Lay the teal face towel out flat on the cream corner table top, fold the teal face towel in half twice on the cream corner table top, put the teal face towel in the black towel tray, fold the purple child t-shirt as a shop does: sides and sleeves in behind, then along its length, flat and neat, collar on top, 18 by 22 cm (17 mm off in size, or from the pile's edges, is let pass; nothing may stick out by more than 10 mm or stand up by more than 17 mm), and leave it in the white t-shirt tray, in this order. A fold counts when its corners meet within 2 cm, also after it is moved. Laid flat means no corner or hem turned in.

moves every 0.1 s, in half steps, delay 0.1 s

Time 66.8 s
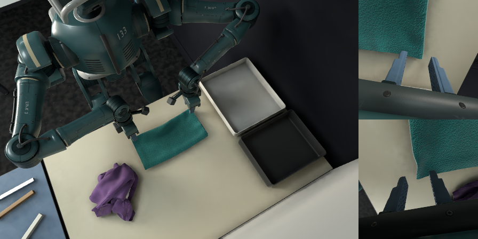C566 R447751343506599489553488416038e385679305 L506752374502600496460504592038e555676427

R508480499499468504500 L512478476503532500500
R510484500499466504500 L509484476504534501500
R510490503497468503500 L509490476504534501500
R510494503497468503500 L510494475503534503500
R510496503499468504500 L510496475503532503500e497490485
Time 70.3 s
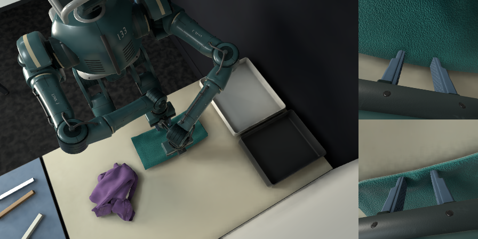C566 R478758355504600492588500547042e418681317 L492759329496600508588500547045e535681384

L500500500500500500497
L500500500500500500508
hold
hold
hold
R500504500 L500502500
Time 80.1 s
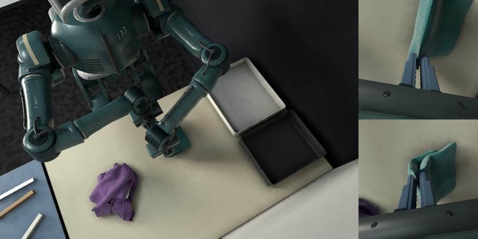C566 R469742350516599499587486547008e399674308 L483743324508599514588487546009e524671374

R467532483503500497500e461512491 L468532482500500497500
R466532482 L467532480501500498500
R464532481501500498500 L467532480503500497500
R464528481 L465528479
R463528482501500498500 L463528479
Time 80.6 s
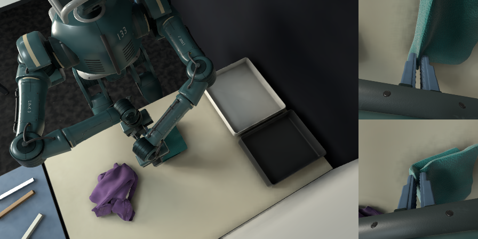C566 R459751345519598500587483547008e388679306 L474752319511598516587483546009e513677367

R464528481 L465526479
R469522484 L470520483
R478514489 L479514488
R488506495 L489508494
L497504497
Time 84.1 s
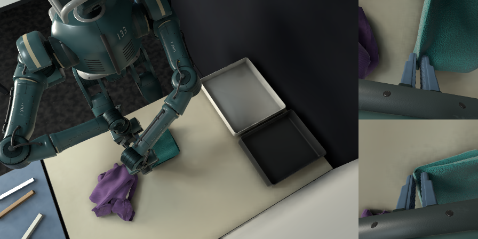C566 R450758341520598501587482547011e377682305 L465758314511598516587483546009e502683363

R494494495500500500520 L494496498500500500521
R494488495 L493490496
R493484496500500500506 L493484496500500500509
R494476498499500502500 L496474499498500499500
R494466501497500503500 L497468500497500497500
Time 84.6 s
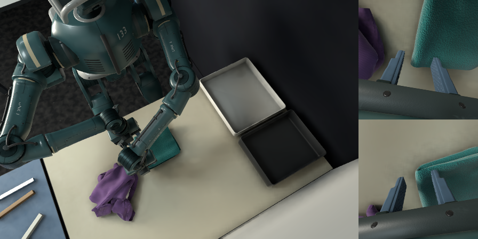C566 R448755340519598501586483547044e374680305 L463756313511598516587483545046e501682362

R490464502499504504500 L500474500
R482462500502506507500 L502480501498500499500
R471450497504510511500 L500478503498500499500
R461438494505514512500e469456506 L499474504498500499504e506474505
R452436489505514512500e458456510 L498476509497500500500
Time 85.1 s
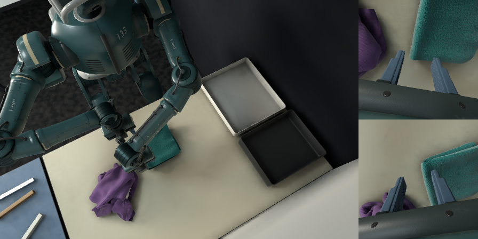C566 R443743339513599501590488542044e371674305 L463748313513598513587482546046e502678363

R447440485505516512500 L498480512497500497500
R443448478502518510500 L498486512
R439454470499518507500 L497494513498502499500
R437462466499518507500 L493498518498502499500
R434468464499518507500 L492500522497500497500
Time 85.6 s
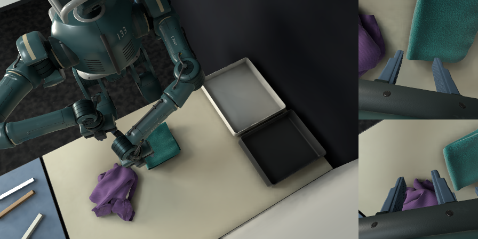C566 R427728334504600502596495526044e356665309 L462744317514598511587482545050e504673364

R431474464498516506500 L492500525
R431478464497516503500e427500538 L491500526500500497500
R431482464499516502500 L489500529501500496500
R433488465500514503500 L489502529501500496500
R445494470500512503500 L491502524
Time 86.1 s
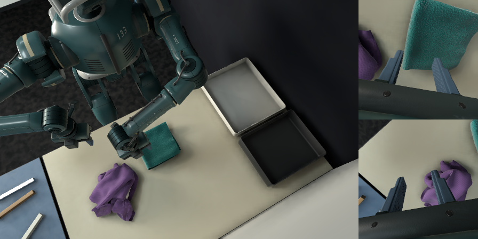C566 R408721324501600500599499511044e334666319 L459744324517598510587480546050e506672365

R461496478499510502500 L493500518
R482498488
R494500495
L500500500
hold
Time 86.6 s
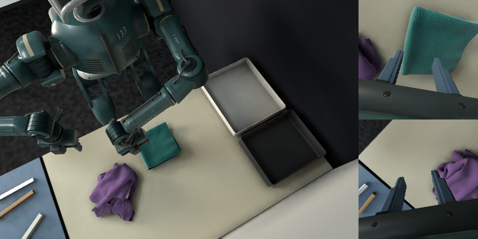C566 R401721320500600500600500505044e326669325 L458744327518598510586480546050e507671365

hold
hold
L499500502
hold
L499500502498500499500
L500500500
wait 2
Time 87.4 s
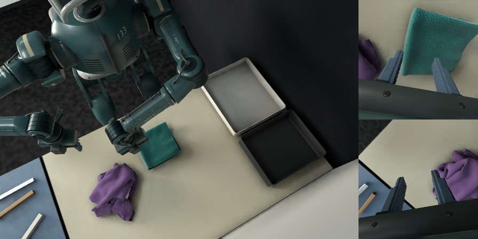C566 R401721320500600500600500505044e326669325 L458744327518598509586479546050e507671365

L500502500500494500503
L500502500497486500506
L500502500494478501500
L500502500493472502504e509494505
L500502500492470504500
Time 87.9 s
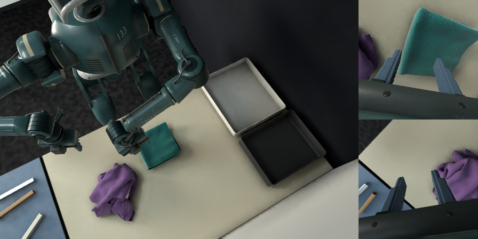C566 R401721320500600500600500505044e326669325 L458745327517598509580481557059e507671365

L499504502493470502504
L497506500495470503500
L498504499495468503503
L500504500493468502500
L500506500494470501503
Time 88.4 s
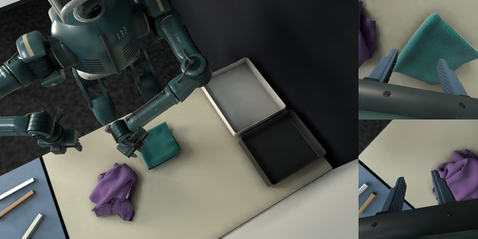C566 R401721320500600500600500506044e326669325 L458746327512599507562487577067e510671366

L500506500496470502500
L500506500495470503504e507498504
L499506502495470503500
L500506500496468502500
L498506499496468502500
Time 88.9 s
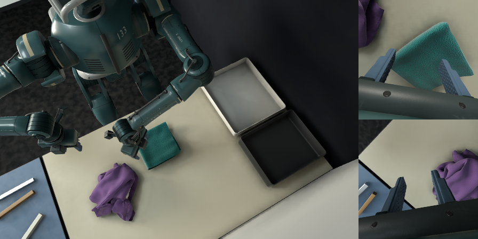C566 R401721320500600500600500505044e326669325 L458747327508600505534493594074e512672367

L500506500496468502505
L499506502496470502500
L499508502497470503503
L498508499497468503500e502496501
L498508499496468502500e502496501
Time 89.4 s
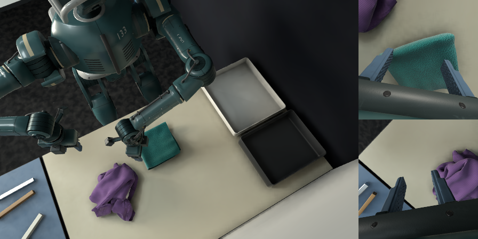C566 R401721320500600500600500505044e326669325 L457749327505600503504496600082e513673368

L498508499496470502500e502502501
L500510500497470503505
L500508500497468503500
L500508500497468503500
L500512500499470502500
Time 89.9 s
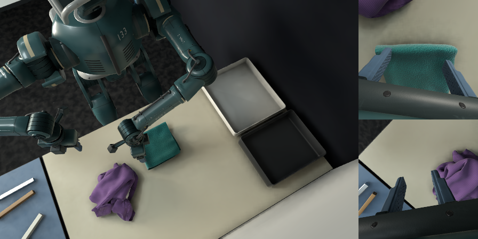C566 R401721320500600500600500505044e326670325 L457752327502600501474499597087e514673368

L498512499499470502503
L498508499499476502500
L500506500499484502500
L498512499499492502500
L497516500
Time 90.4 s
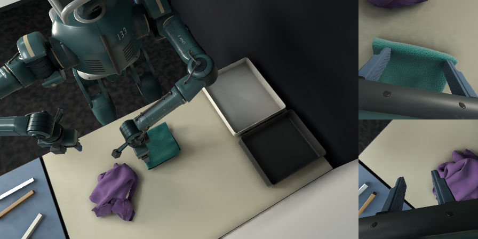C566 R401721320500600500600500505044e326670325 L457754327500600500453500589090e515675368

L496514499
L497510497
L494508495
L489504494
L487502494
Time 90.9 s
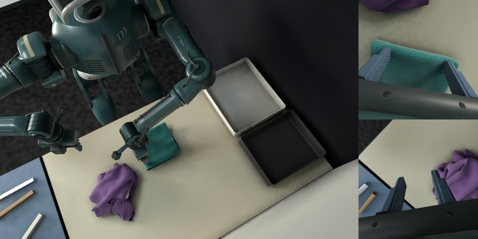C566 R401721320500600500600500505044e326670325 L456758326500600500453500588090e514677368

L487502494
L488504493
L489504494e484496492
L489506494e484500492
L489506494
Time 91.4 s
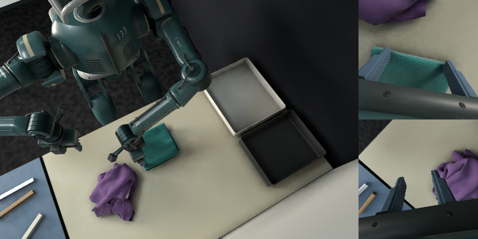C566 R401720320500600500600500506044e326669325 L452758325500600500453500588090e510678366

L493506496
L497504497
L498504499
hold
hold
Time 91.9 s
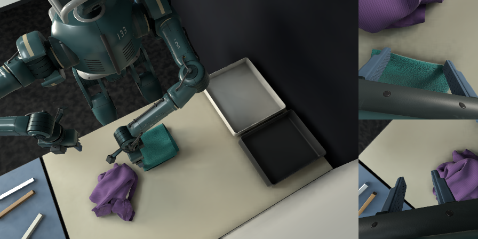C566 R401721320500600500600500505044e326669325 L451760324500600500453500588090e508679365

hold
L503482500
L507464498500504500505
L517460496502516501500
L528466495502526501507
L533474491503530503500
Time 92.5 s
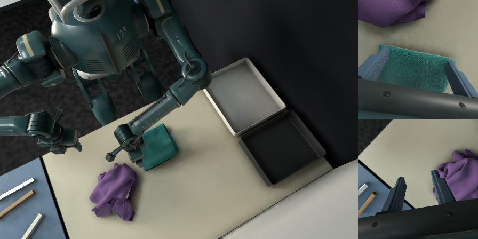C566 R401721320500600500600500505044e326669325 L453753323499600501461499592097e510676366

L529484493506530502500
L528492495507530504500
L529494496506532505504e514496509
Re500498500 L528494495505532507500e514498509
L526494493505530507500
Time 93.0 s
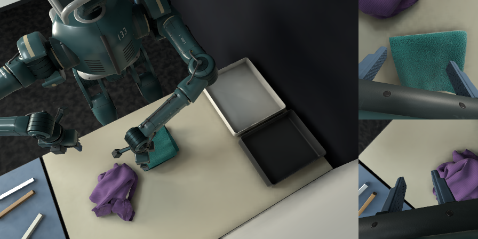C566 R401721320500600500600500505044e326670325 L461749322497600506487494599101e515675369

L528496495506530505500
L529500496506532505503
L528498495505532507500
L528498495504530508500
L529498493505530509500
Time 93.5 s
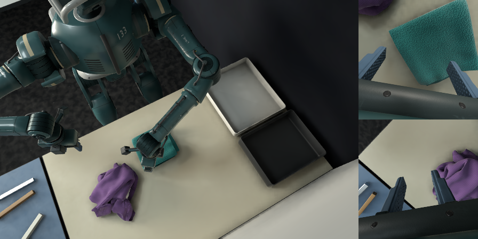C566 R401721320500600500600500506044e326669325 L470748320493599513520488597104e519677370

L529500493505530509500
L531502494505530509500
L531504494507530511503
L531508494507530511500
L531510494507530511500e496508499
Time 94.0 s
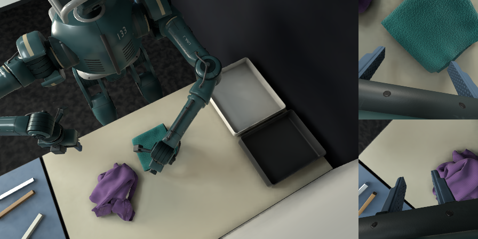C566 R401721320500600500600500505044e326669325 L478749318488597522548487587107e520681371

L531510494507528514500
L529510493507528514500
L529514493507528514500
L529516493506528515500
L531518494506528515500
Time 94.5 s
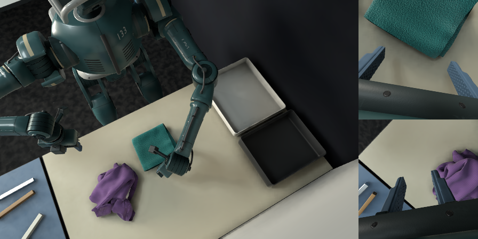C566 R401721320500600500600500505044e326669325 L486752317483593532571489570107e518685370

L529518493506526515500
L524516494505520512500
L517512496504514511500
L508506499501508506500
L503500500
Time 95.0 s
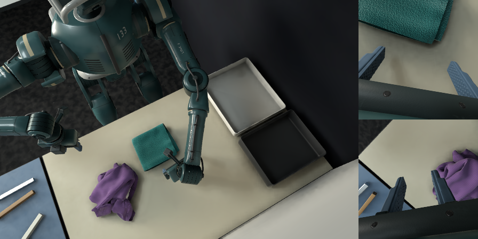C566 R401721320500600500600500505044e326669325 L493756315478589540584496555107e510691367

hold
L500500500501500498500
hold
hold
L500496503495496496491
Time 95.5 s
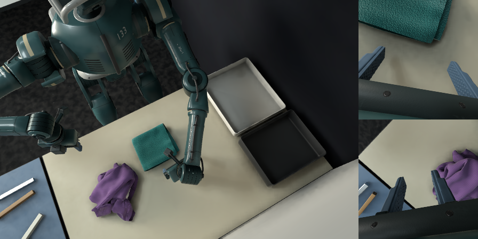C566 R401721320500600500600500505044e326669325 L493756315479589540584496554107e510691367

L500492510489492494473
L498490519485488490500
L495490522479484488469e571470540
L494492523476482488500
L494496523475484490482
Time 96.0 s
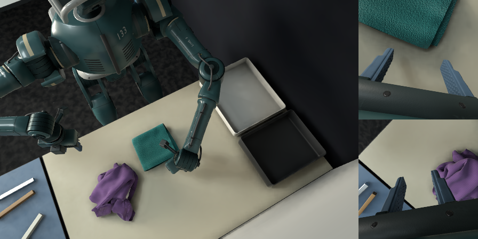C566 R401721320500600500600500505044e326669325 L492754319484595525578497563076e523686374

L494502523473486488500
L492508522473488488500
L492520519474490491500
L494530516477494494500
L497532510485496496500e510502510
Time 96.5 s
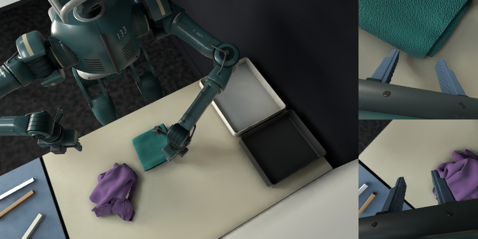C566 R401721320500600500600500505044e326669325 L491757325492600498570507572063e536682385

L499526502494498498497e500504500
L500514500
L500506500500500500497
hold
hold
hold
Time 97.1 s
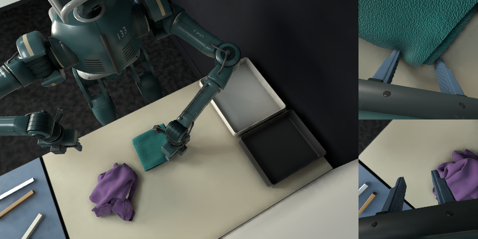C566 R401721320500600500600500505044e326669325 L490761325493600493569510572060e537684386

L502502501
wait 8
L502504501501500498496
hold
hold
hold
L502502501501502498495
hold
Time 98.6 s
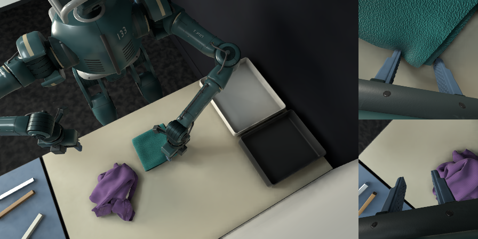C566 R401721320500600500600500505044e326669325 L490761325493600493569510572056e537684386

hold
L499504502
L499504502500500500496
hold
L502502501503500500495
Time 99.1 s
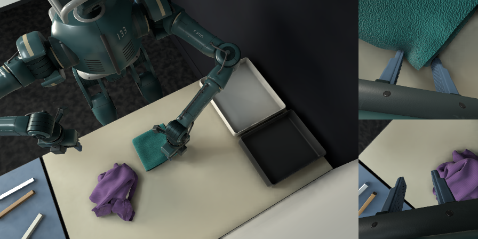C566 R401721320500600500600500505044e326669325 L490761325493600493569510572048e537684386

hold
L502504501
hold
L502504501501500498497
L502504501501500498506
L502502501501500498504
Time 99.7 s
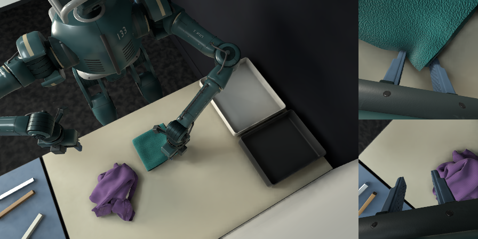C566 R401721320500600500600500505044e326669325 L490761325493600493569509572041e537684386

hold
L502504501
hold
hold
hold
L500500500500500500500
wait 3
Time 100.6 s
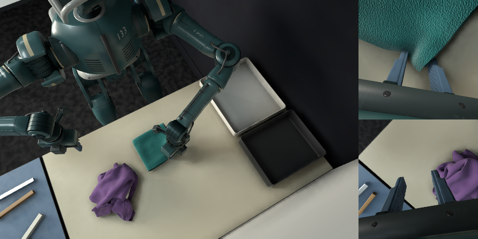C566 R401721320500600500600500505044e326669325 L490761325493600493569510572035e537684386

L500500500500500500500
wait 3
L502504501501500498508
L500508503501500498514
L500506503
hold
hold
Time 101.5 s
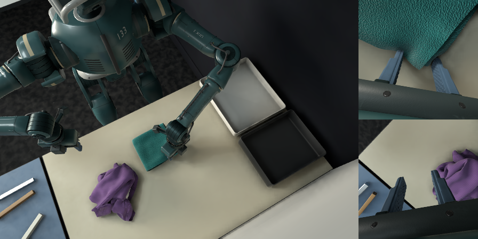C566 R401721320500600500600500505044e326669325 L490761326494600493569509572049e537684386

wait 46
L500504500501502498506
hold
hold
hold
L500504500500500500506
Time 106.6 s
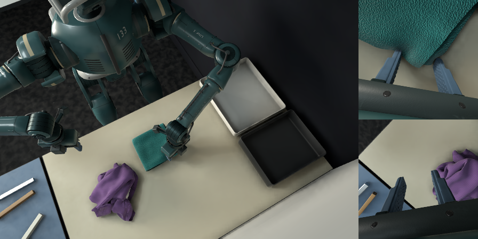C566 R401721320500600500600500505044e326669325 L490761326494600494570509571055e537684386

hold
L500502500
L500496500503500497500
L498488499505500494500
L498482496506500492500
